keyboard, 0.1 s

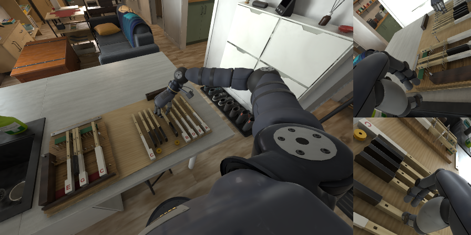R -67 535 440, -4 100 -1, -87 -4 -49, 15, tips 15 32 124, 24 61 125, 6 62 126, -10 40 66, -21 39 60. L -627 368 73, 17 96 24, -55 29 -78, 14, tips 15 -32 124, 23 -61 125, 6 -61 125, -10 -40 66, -21 -39 59. Base. Camera 1500, 0 79 62, 100 0 0

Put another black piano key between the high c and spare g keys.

R> d2 f2 w1 x1 L> x1
